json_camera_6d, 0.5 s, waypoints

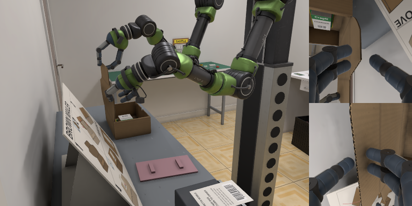R -206 -156 995, -51 86 8, 79 42 45, 16, tips 0 -17 145, 12 16 147, -12 16 147. L -129 -19 846, -47 46 75, -80 13 -58, 23, tips 0 21 146, 12 -20 146, -12 -20 146. Base. Camera 1376, -4 -95 -32
{"right": {"position": [-0.206, -0.156, 0.995], "rotation": [-0.349, -0.288, 0.892, 0.789, 0.423, 0.445], "gripper": 0.016, "thumb": [0.000, -0.017, 0.145], "index": [0.012, 0.016, 0.147], "middle": [-0.012, 0.016, 0.147]}, "left": {"position": [-0.129, -0.019, 0.846], "rotation": [0.370, 0.878, -0.305, -0.801, 0.134, -0.584], "gripper": 0.023, "thumb": [0.000, 0.021, 0.146], "index": [0.012, -0.020, 0.146], "middle": [-0.012, -0.020, 0.146]}, "base": [0.000, 0.000, 0.000]}

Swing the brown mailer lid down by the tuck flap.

{"right": {"position": [-0.205, -0.149, 0.997], "rotation": [-0.349, -0.287, 0.892, 0.789, 0.424, 0.445], "gripper": 0.000, "thumb": [0.000, -0.009, 0.143], "index": [0.012, 0.006, 0.145], "middle": [-0.012, 0.006, 0.145]}, "left": {"position": [-0.130, -0.019, 0.846], "rotation": [0.370, 0.878, -0.305, -0.801, 0.134, -0.584], "gripper": 0.024, "thumb": [0.000, 0.021, 0.146], "index": [0.012, -0.020, 0.146], "middle": [-0.012, -0.020, 0.146]}, "base": [0.000, 0.000, 0.000]}
